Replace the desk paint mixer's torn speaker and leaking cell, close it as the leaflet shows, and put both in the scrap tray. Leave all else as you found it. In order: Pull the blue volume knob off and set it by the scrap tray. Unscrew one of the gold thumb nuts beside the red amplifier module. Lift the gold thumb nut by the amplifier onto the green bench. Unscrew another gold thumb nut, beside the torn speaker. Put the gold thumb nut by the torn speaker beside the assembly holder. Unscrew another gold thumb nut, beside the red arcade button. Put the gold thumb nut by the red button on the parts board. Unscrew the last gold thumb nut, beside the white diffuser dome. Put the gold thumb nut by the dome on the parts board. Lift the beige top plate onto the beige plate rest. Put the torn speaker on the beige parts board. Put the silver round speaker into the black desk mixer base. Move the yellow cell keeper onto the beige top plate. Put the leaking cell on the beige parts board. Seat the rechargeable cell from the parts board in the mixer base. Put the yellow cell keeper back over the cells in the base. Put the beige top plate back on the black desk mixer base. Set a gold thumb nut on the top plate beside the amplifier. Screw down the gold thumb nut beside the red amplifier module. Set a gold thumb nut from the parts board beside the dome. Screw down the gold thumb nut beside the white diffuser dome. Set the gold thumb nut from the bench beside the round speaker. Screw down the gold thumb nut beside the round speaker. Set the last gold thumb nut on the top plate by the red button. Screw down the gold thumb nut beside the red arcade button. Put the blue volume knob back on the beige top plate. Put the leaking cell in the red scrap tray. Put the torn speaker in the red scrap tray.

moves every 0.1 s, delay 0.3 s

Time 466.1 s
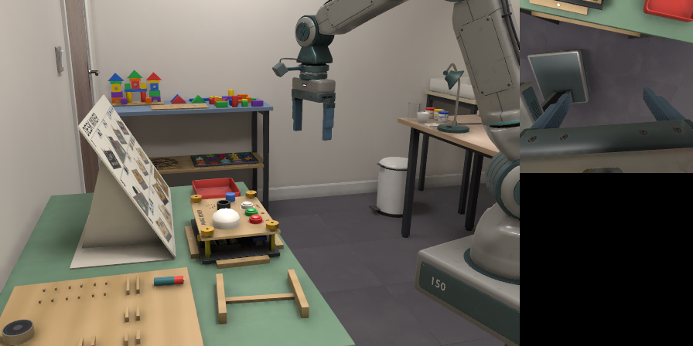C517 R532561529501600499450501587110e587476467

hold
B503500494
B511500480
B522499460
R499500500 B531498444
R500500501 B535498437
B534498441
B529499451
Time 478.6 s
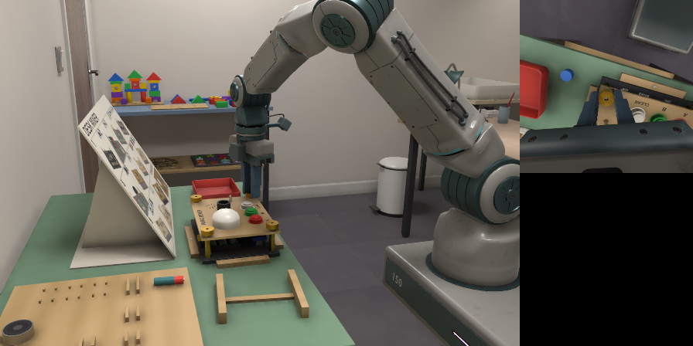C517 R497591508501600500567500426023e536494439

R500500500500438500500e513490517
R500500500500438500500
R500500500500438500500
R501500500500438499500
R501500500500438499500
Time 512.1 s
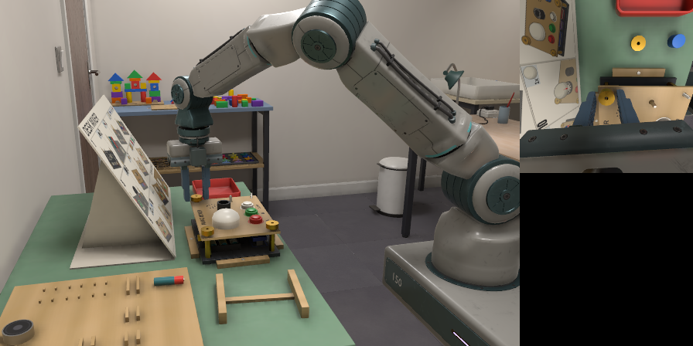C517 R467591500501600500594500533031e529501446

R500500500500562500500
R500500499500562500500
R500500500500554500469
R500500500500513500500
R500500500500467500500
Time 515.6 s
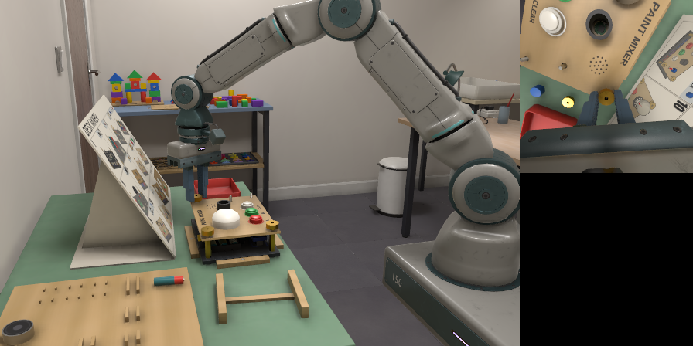C517 R467591499500600500430500428023e541493473

R500499500500563500500
R500499501500563500500
R500500500500563500500
R500500499500562500500
R500500500500562500500
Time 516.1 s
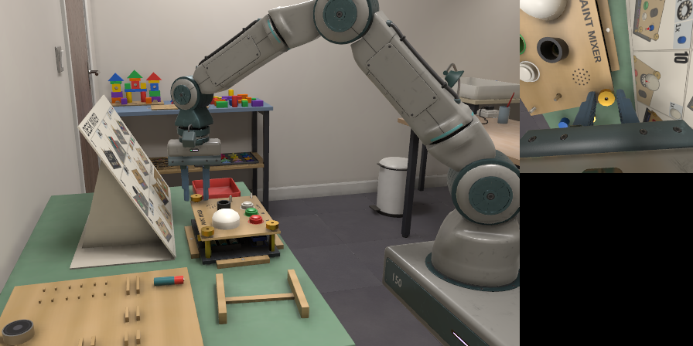C517 R467591500501600500400501499030e539493467

R500500500500562500500e492504482
R500500500500563500500
R500500499500563500500
R500500500500562501500
R500500500500562501500
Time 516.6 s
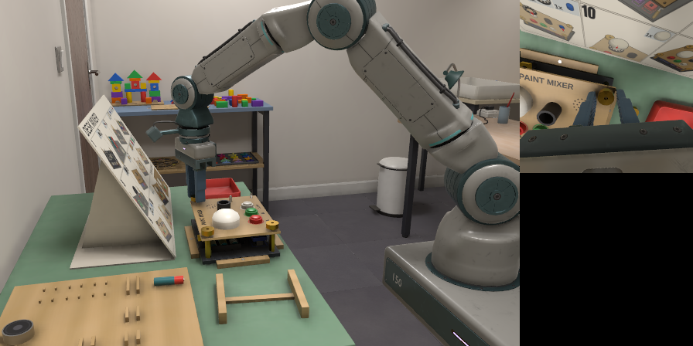C517 R467591500501600500456501590030e535495459

R500500500500562500500e491509482
R500500500499562500500
R500500500500562500500
R501500500500563500500
R500500500500563500500
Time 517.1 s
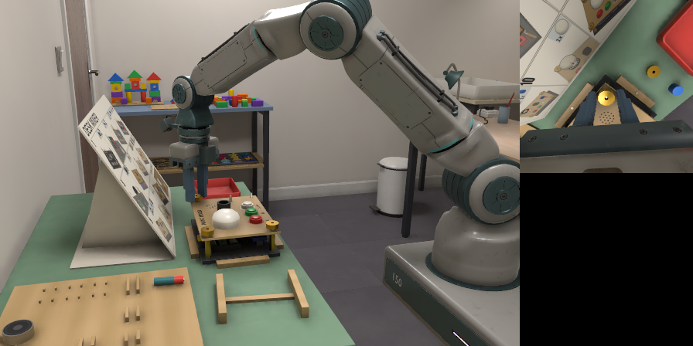C517 R467591500500600500562500578030e532498450

R500500500500563500500e489514483
R500500500500562500500
R500501499500562501500
R500500500500562501500
R500500500500563500500e490516486
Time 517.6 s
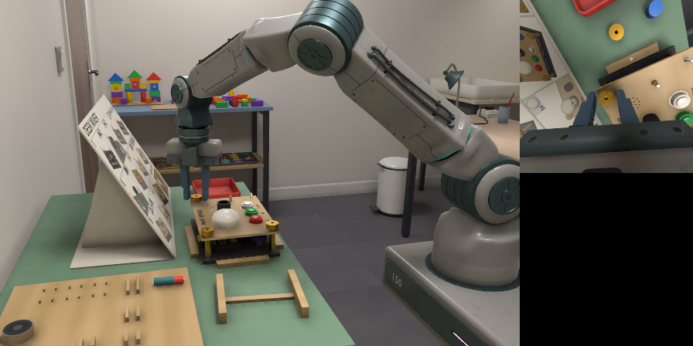C517 R467591500501600500597499478030e527504442

R499500500500554500469
R500501500500513500500
R501500500500467500500
R501500500500442500500e508487512
R501500501500437500500
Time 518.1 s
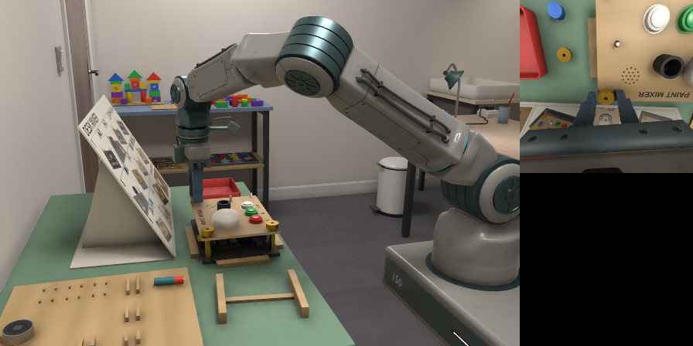C517 R467591500501600500534500406030e522511435

R501500501500436499500
R501500501500437499500
R500500501500437500500e508488515
R500500501500437500500
R500500501500438500500
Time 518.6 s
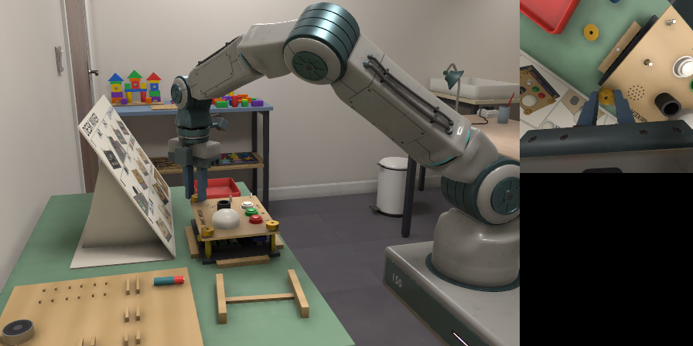C517 R467591499500600500590500457023e526505440

R500500501500438500500
R499500501501437500500
R499500501501437500500
R499500501500438500500e507494515
R499500501500438500500
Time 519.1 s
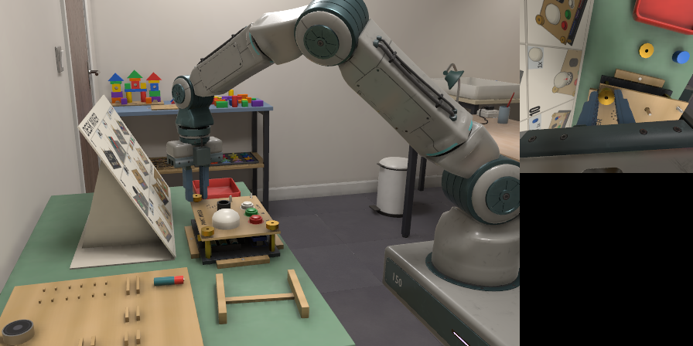C517 R467591499500600499578500563023e531499449

R499500501501437500500
R499500501501437500500
R499500501500437500500
R499500500500438500500
R499500500500438500500
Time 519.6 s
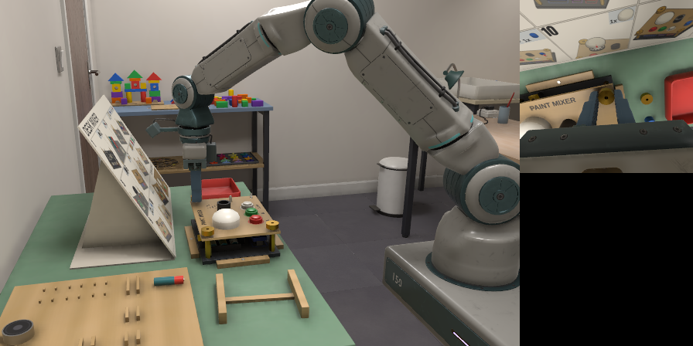C517 R467591500500600499477501597023e535495457

R499500500500437500500e506498513
R500500500500437500500
R500500500500438500500
R500500500500438500500
R500500500500441500500
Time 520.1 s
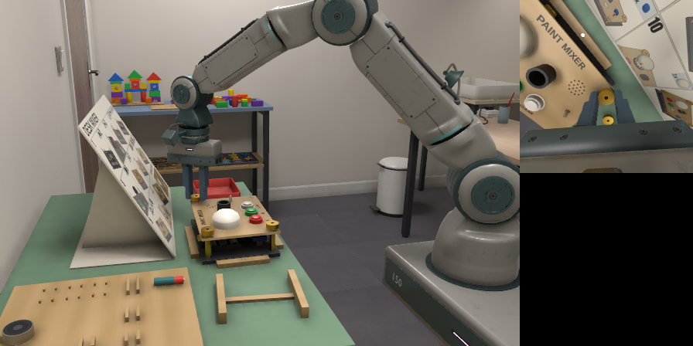C517 R467591500501600500402501521023e538494466

R501500500500462500500
R501500500500485500500
hold
hold
R501500500500526500510
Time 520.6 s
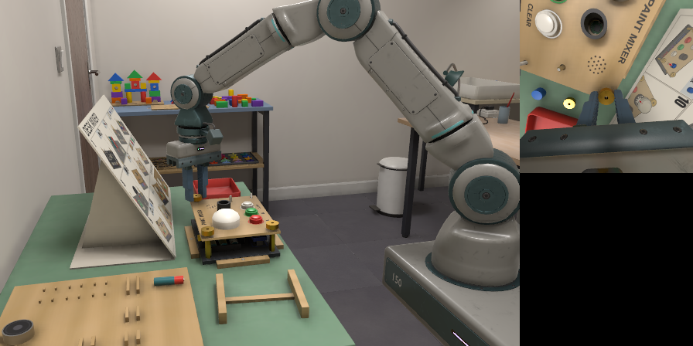C517 R467591500500600500428500430023e541493473

R501500500500551500507
R500500499500562500500e492501482
R499500499499562500500
R499500499500562500500
R500500501500563500500
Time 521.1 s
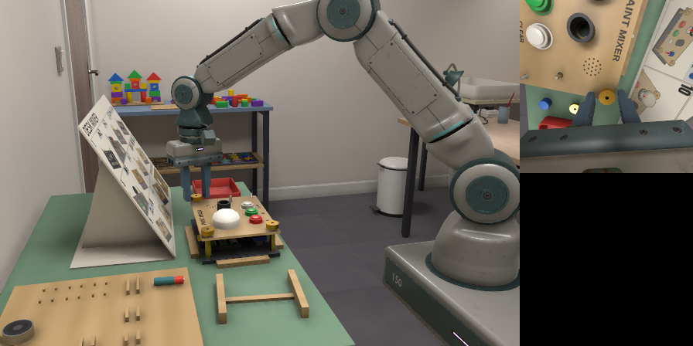C517 R467591500500600500410500456033e540493471

R500500500500563500500
R500500500500562500500
R500500500500562500500e492504482
R500500500500563500500
R500500500500563500500
